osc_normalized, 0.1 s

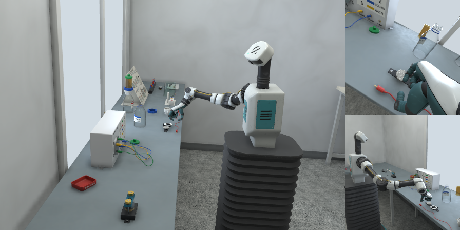R 451 -592 66, -2 28 -96, 100 10 0, 14, tips 17 27 106, 18 68 108, 7 44 74, -10 40 66, -21 39 59. Base. Camera 419 1751 896, 2 -95 -32, -100 -4 5

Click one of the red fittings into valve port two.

[0.000, 0.000, 0.000, 0.000, 0.000, 0.000, 0.71, 0.000, 0.000, 0.000, 0.000, 0.000, 0.000, 0.000, 0.000, 0.000, 0.000, 0.000, 0.000, 0.000, 0.000, 0.000, 0.000, 0.000, 0.000]
